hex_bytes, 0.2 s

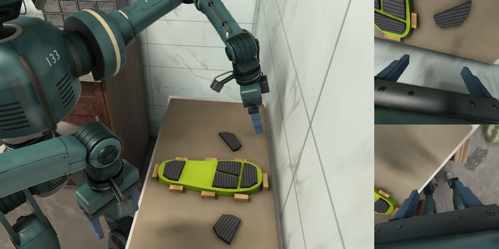R -147 561 372, 0 100 0, -68 1 -73, 77. L 193 544 688, 31 95 -4, 12 0 99, 110. Base. Camera 683, 0 64 77, 100 1 0

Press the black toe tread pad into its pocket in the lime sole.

done
